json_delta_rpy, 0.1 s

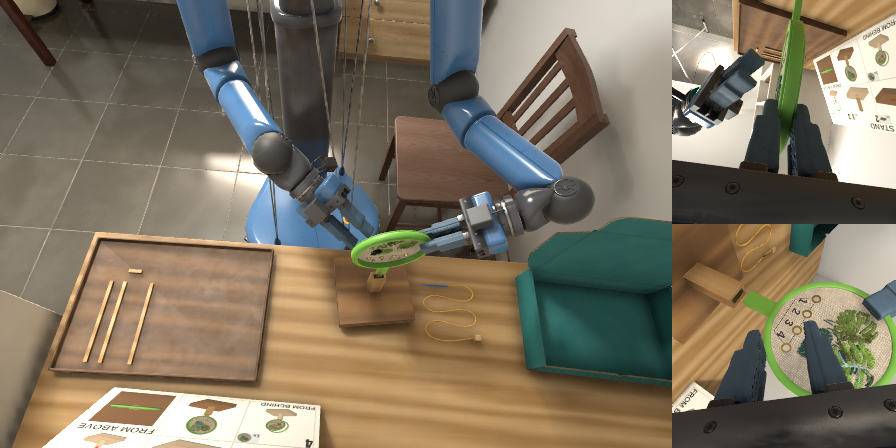R 496 9 210, 64 63 -43, -6 60 80, 36. L 553 112 270, -5 -87 -50, 100 -6 0, 14. Base. Camera 785 -133 857, -44 14 -89, 19 98 6

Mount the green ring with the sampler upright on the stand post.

{"right": {"position": {"x": 0.2, "y": 0.9, "z": 0.3}, "rotation": {"roll": 1.0, "pitch": 0.5, "yaw": -0.3}}, "left": {"grip": 0.00}}
